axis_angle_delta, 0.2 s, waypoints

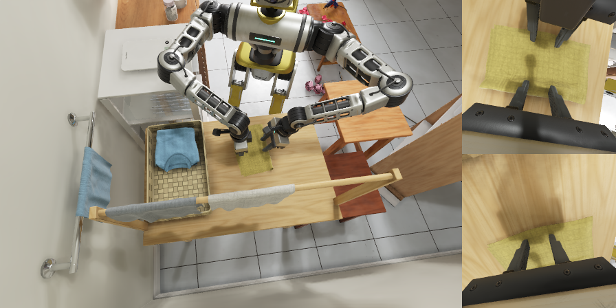R 442 1 24, -3 7 -100, -93 -37 0, 40. L 398 94 27, 16 -39 -91, -93 -37 0, 40. Base. Camera 829 60 885, -38 -10 -92, -26 97 0

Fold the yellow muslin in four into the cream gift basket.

right position: 0.0 0.0 -0.6
left position: 0.0 0.0 -0.6
